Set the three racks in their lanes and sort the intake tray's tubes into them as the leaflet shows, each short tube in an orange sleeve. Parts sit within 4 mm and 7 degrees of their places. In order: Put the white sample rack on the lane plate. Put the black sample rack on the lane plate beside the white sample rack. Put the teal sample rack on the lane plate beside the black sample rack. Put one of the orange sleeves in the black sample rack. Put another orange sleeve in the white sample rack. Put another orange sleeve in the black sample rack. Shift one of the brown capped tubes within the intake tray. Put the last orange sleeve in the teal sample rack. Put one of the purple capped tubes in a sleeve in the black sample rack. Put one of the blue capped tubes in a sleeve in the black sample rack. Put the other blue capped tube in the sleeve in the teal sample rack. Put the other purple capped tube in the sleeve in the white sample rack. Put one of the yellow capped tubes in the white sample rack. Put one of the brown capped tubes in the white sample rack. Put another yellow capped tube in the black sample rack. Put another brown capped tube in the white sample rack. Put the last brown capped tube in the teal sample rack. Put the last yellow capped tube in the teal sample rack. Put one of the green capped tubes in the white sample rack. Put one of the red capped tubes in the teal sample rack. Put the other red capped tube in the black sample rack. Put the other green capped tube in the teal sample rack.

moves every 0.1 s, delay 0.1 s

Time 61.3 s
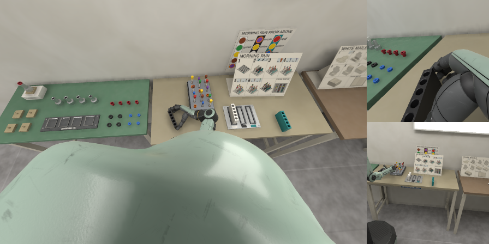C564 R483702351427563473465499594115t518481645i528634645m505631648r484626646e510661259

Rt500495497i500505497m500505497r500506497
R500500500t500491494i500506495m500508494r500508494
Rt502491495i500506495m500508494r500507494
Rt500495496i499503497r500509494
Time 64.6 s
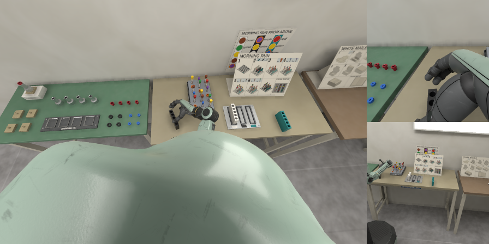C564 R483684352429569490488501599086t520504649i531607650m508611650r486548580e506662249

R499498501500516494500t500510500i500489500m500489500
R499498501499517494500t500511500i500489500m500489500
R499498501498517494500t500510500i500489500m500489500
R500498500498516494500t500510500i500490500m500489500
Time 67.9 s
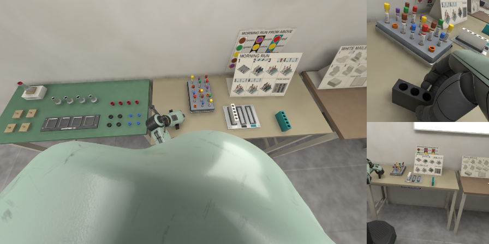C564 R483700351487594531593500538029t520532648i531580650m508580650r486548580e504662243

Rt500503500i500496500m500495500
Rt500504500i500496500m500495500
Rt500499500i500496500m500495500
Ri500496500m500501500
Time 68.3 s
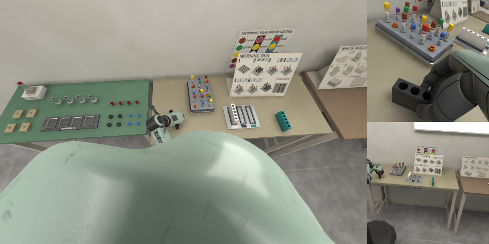C564 R484700351487594531593500538023t520534649i531576650m508575650r486548580e504662243

Ri500495500m500501500
Rt500501500i500501500m500499500
Rt501513497i499496498m500493497r500500498
Rt502525493i498491496m499487495r500500496
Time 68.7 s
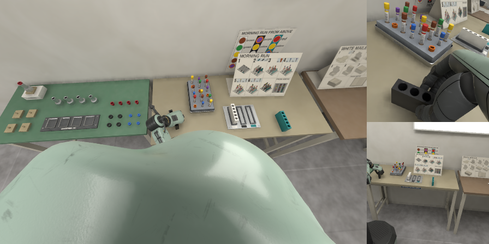C564 R484700351487594531593500538023t520532649i531574650m508574650r486548580e504662243

Rt503532489i498485495m499485493
R500498500r500500496
R500488499m499485493r500500497
R501476500r500500497
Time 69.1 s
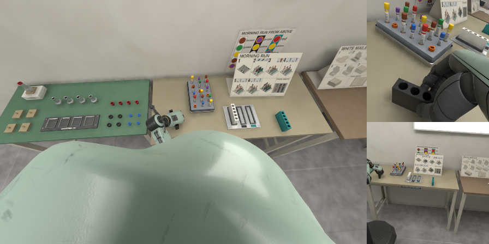C564 R484698351487594531593500538019t520536648i531573650m508573649r487549574e504662243

R505464501r500501497
R512456501500501500500
R524457503500502500500r500501497
R536465504500503500500
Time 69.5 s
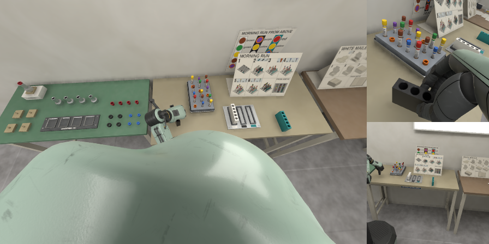C564 R489680352487594531593500536019t520536648i531573650m507573649r486550571e502662247

R545477504500504500500m500485494r500501497
R550486505500504500500
R552491505500504499500
R552493505501505499500i497485495m499485493r500501499
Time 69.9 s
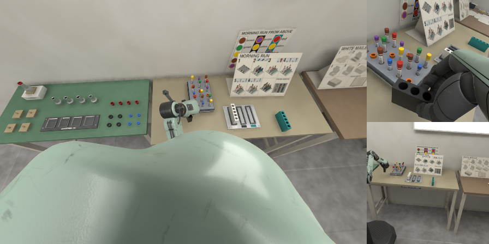C564 R508673353488594531595501532019t520536648i531573650m508573650r486551568e503662248

R551494505501505499500
R552493505500504499500
R552493505500504499500
R552494505501505499500
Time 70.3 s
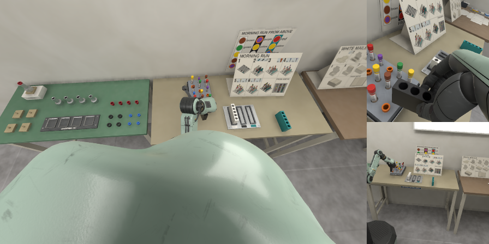C564 R534670356490594532597502526019t520536648i530573650m508573650r486551568e505662252

R552494505501505499500
R552494505500505499500
R552494505500505499500
R553493505500505499500
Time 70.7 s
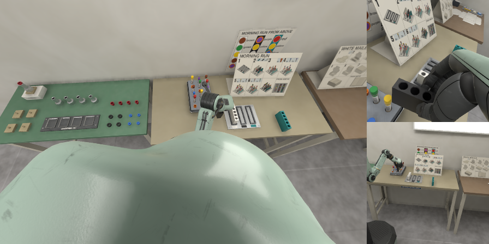C564 R554668357492594533598501520019t520536648i530573650m508573650r486551568e508661258

R553493506500504499500
R552494506501504499500
R552494505501505499500
R552494505500505499500
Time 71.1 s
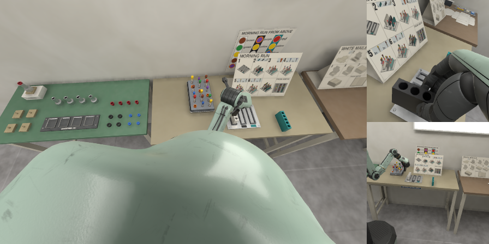C564 R577665359494594534599501514019t520536648i530573650m508573650r486551568e515659267

R550500505500504499500
R546510505500504499500
R534526504
R521539502501502499500
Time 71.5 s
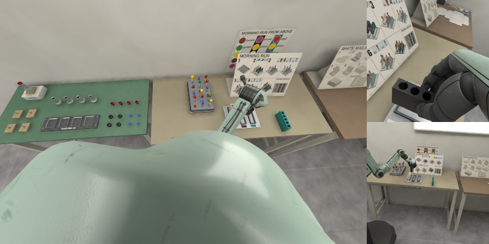C564 R599670362496594533600501508019t520536648i530573650m508573650r486551568e526655274

R509547500
R502548500
R499539500
R498526500500501499500
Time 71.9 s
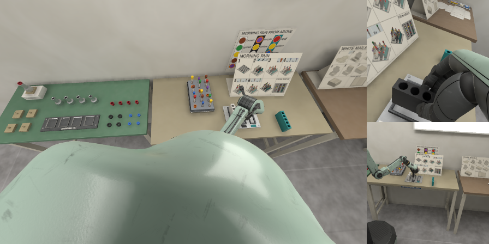C564 R602689362497594534600501507019t520536648i530573650m508573650r486551568e524657269

R498513501
hold
hold
hold
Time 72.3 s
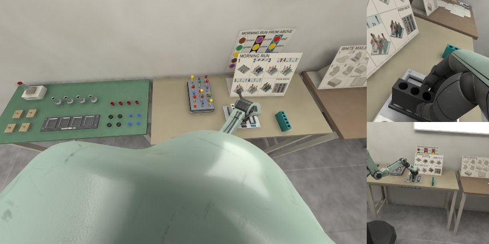C564 R602692362498594534600500507019t520536648i530573650m508573650r486551568e523657269

R500500500503500500500t501528490i498486495m499486494
R501501499506499499500t501525492i499488496m499487495
R501501499506499499500t501522493i499489496m499488495
R500501499505499500500t501521493i499490496m499489495
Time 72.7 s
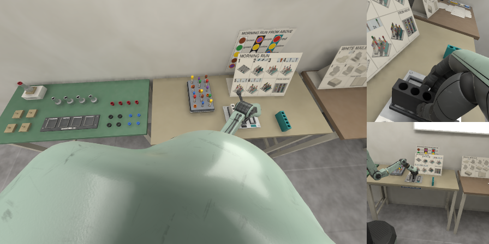C564 R602692362498592539600499508019t519536648i531573650m508573650r486551568e522658267

R500505499503500500500t501520494
R500509499t501519494i499491497m499490495
R500507497t501520494m500489495
R500503495t501522493i498490497
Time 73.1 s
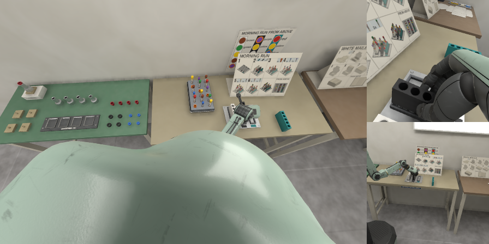C564 R602695362498591542600499508019t519535648i531573649m508573650r486551568e521659265

R500502496497500500500t502523493m500488495
R500503499495500499500i498489497m499488495
R500504503494500499500
R500504505494500500500t501522493
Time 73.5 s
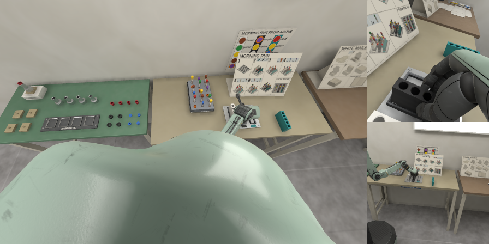C564 R602697361499593537600498508019t520535648i531573650m508573650r486551568e521658266

R499502504496500500500
Rt501521493i499490496m499489495
hold
Rt501520494
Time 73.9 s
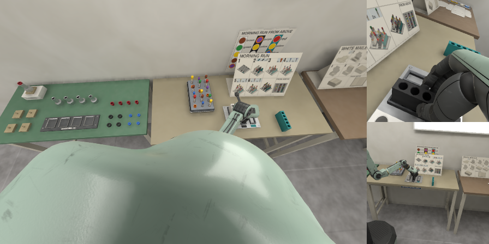C564 R602697362499594533600498507019t520535648i531573650m508573650r486551568e522658268

Rt501515496i499493498m499492497
Rt500505499i499498500m500497499
Rt500500499i500501500m500501500
Rt500499500
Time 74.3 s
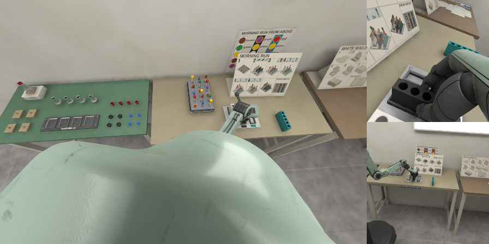C564 R602697362499594533600498508021t520534649i531574650m508574650r486551568e522658268

Ri500501500m500501500
Ri500501500m500501500
Rt500498500i500503500m500503500
Rt500496500i500504500m500504500
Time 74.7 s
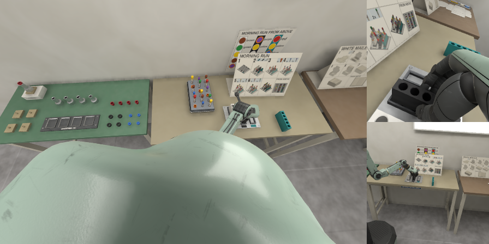C564 R602697362499594533600498508024t520533649i531576650m508576650r486551568e522658268

Rt500497500
Rt500499500i500503500m500504500r500498504
R500498500t500501500i500502500r500497507
R500489500t500498500i500505500m500505500r500497508
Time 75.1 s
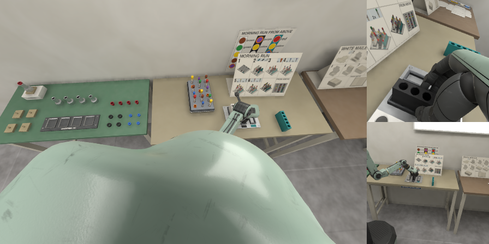C564 R602697362499594533600498508032t519530649i531580650m508581650r486549571e522658268

R501478500r500499507
R504465499r500500505
R509457498499500500500
R521462496498499501500
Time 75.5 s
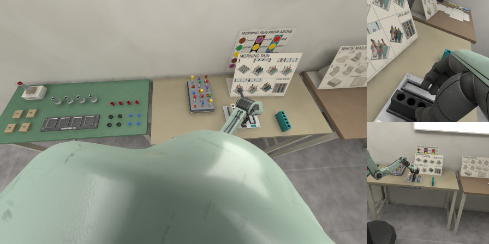C564 R604685361499594533600498507037t519528649i531584650m508584650r486548578e523657269

R535473494497499501500r500500501
R545488491496500500500
R549499490496500500500
R550504490497500500500
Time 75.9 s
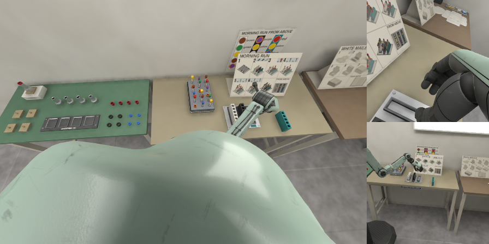C564 R622676357498596528600500509038t519528649i531584650m508584650r486548580e536651277

R550505490497501499500
R550506490496501499500
R551506490496500499500
R551506490497500499500
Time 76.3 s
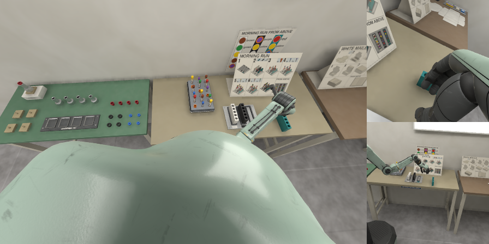C564 R642679354498597523600500508038t519528649i531584650m508584650r486548580e547645280

R550507490497501499500
R547506490497501499500
R541507491497500499500
R526511495
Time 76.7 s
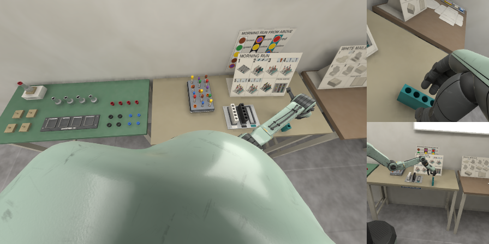C564 R665682348497598518600501509038t519528649i531584650m508584650r486548580e565631284

R513513498
R504509499
hold
R499501500
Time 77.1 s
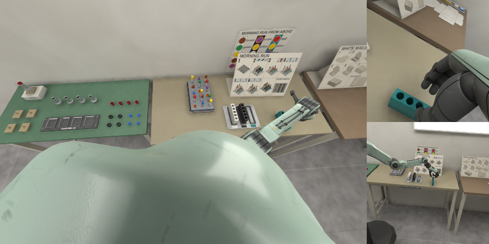C564 R668686348498598518600501508038t519528649i531584650m508585650r486548580e567629284

hold
hold
hold
R501508500499501499500
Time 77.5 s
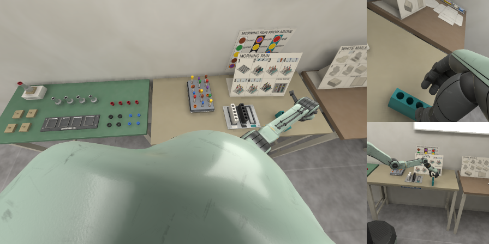C564 R668686348498598518600500508038t519528649i531584650m508585650r486548580e567629284

R502517499
R501525499
R501528500t500502500i500499500m500497499
R500524500t500505500i500495500m500494500
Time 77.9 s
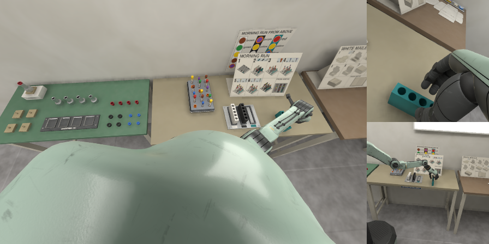C564 R669694347499599517600500508038t519528649i531584650m508584650r486548580e568628285

R499517500
R499508500t500504500i500495500m500495500
Rt500504500i500495500m500494500
Rt500504500i500495500m500494500
